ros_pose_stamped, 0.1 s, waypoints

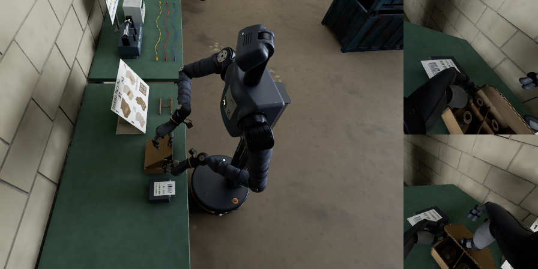R 448 19 221, 20 36 -91, 92 25 31, 52, tips 15 14 124, 24 81 126, 6 80 125, -10 40 66, -21 39 60. L 457 84 119, 74 -59 -32, -59 -80 9, 2, tips 15 -37 124, 23 -53 125, 6 -55 126, -10 -43 56, -22 -42 51. Base. Camera 427 611 1284, -16 -50 -85, -98 20 7
right_pose: {position: {x: 0.4484, y: 0.0190, z: 0.2213}, orientation: {x: -0.576, y: -0.789, z: -0.211, w: 0.025}}
right_gripper: {position: 0.0516}
right_thumb: {thumb_x: 0.0148, thumb_y: 0.0138, thumb_z: 0.1242}
right_index: {index_x: 0.0240, index_y: 0.0806, index_z: 0.1256}
right_middle: {middle_x: 0.0061, middle_y: 0.0803, middle_z: 0.1255}
right_ring: {ring_x: -0.0098, ring_y: 0.0399, ring_z: 0.0659}
right_little: {little_x: -0.0214, little_y: 0.0390, little_z: 0.0597}
left_pose: {position: {x: 0.4566, y: 0.0842, z: 0.1191}, orientation: {x: 0.781, y: -0.229, z: 0.539, w: 0.217}}
left_gripper: {position: 0.0022}
left_thumb: {thumb_x: 0.0146, thumb_y: -0.0369, thumb_z: 0.1243}
left_index: {index_x: 0.0231, index_y: -0.0534, index_z: 0.1247}
left_middle: {middle_x: 0.0061, middle_y: -0.0548, middle_z: 0.1256}
left_ring: {ring_x: -0.0100, ring_y: -0.0428, ring_z: 0.0559}
left_little: {little_x: -0.0220, little_y: -0.0418, little_z: 0.0512}
base: {forward: 0.0000, left: 0.0000, turn_left: 0.000}

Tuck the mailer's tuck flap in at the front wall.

right_pose: {position: {x: 0.4380, y: 0.0203, z: 0.1978}, orientation: {x: -0.577, y: -0.787, z: -0.214, w: 0.026}}
right_gripper: {position: 0.0535}
right_thumb: {thumb_x: 0.0148, thumb_y: 0.0132, thumb_z: 0.1243}
right_middle: {middle_x: 0.0061, middle_y: 0.0808, middle_z: 0.1246}
right_ring: {ring_x: -0.0099, ring_y: 0.0399, ring_z: 0.0659}
right_little: {little_x: -0.0211, little_y: 0.0391, little_z: 0.0592}
left_pose: {position: {x: 0.4565, y: 0.0828, z: 0.1176}, orientation: {x: 0.781, y: -0.233, z: 0.537, w: 0.219}}
left_gripper: {position: 0.0000}
left_thumb: {thumb_x: 0.0150, thumb_y: -0.0478, thumb_z: 0.1202}
left_index: {index_x: 0.0217, index_y: -0.0467, index_z: 0.1221}
left_middle: {middle_x: 0.0061, middle_y: -0.0538, middle_z: 0.1247}
left_ring: {ring_x: -0.0101, ring_y: -0.0430, ring_z: 0.0557}
left_little: {little_x: -0.0216, little_y: -0.0419, little_z: 0.0513}
base: {forward: 0.0000, left: 0.0000, turn_left: -0.001}
